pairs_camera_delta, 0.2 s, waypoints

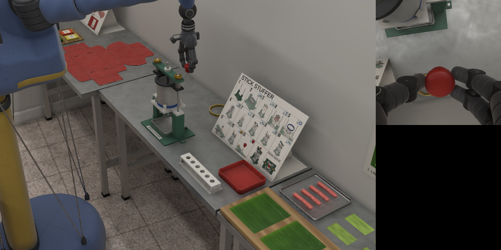R 6 -270 2335, 2 82 58, -36 -53 77, 34, tips 0 -29 177, 15 28 178, -15 28 178. Base. Camera 1330, 1 -83 -56

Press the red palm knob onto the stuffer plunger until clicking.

position x=-21 y=-21 z=-45 rotation rx=-0.2 ry=+1.3 rz=+1.7 grip=-14 thumb thumb_x=+0 thumb_y=+12 thumb_z=-3 index index_x=+0 index_y=-8 index_z=-3 middle middle_x=+0 middle_y=-10 middle_z=-2 | base forward=+0 left=+0 turn_left=+0.0
